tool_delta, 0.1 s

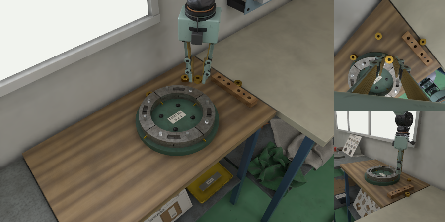R 78 662 759, 1 100 0, 98 -1 -22, 31. Base. Camera 1585, -4 74 67, 100 5 0

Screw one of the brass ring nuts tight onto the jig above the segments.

R485491500501500459469 B500500500
